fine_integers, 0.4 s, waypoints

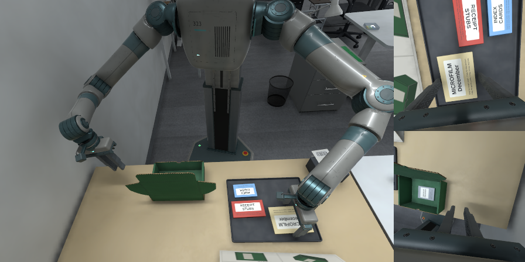R 604 -317 179, -5 20 -98, 24 -95 -20, 28. L 581 415 23, -1 0 -100, -95 -30 1, 116. Base. Camera 924 197 883, -62 -25 -74, -28 96 -9
60373,-31710,17900,-29147,-3640,329,2804,58136,41526,2301,25275,-18552,-62,11598,0,0,0

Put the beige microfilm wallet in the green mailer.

60375,-31725,17885,-29134,-3639,330,2804,58132,41541,1736,25286,-18560,-46,11598,-1,9,0
